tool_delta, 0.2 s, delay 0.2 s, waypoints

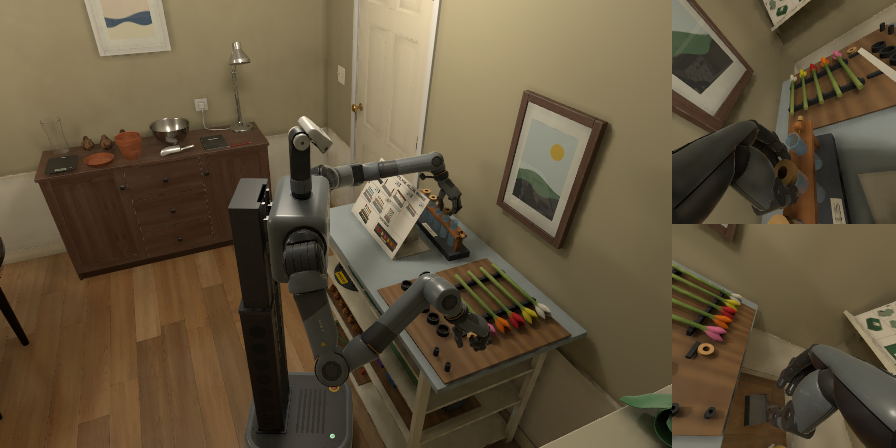R 375 974 840, -2 100 0, 100 2 -2, 25, tips 17 26 123, 25 67 125, 6 68 125, -13 40 67. L 480 1019 1611, -2 100 0, -75 -1 66, 30, tips 16 -24 123, 26 -70 124, 6 -71 124, -14 -43 56. Base. Camera 1186, 0 56 83, 100 0 0

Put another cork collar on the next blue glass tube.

R501501500500499500500t500500500i500500500m500502500r500500498 L500500503500500500501t500501500i500499500m500499500r500501501 B501500500
